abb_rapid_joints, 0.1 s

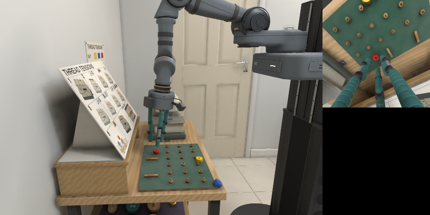R joints -7 0 64 113 11 -6 -11, 571 60 67, 13 0 -99, -16 99 -2, 36. Torso joints 859. Base. Camera 561 832 413, -2 -96 -26, -100 2 -2
MoveAbsJ [-7.3,0.1,64.0,113.4,11.4,-5.7,-10.9], vmax, fine, tool0;
g_MoveTo 36.0;
Set_torso [859.3];
Set_base [0.0,0.0,0.0];

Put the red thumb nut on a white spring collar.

MoveAbsJ [-14.7,11.1,64.2,110.1,8.3,0.5,-19.5], vmax, fine, tool0;
Set_torso [857.7];
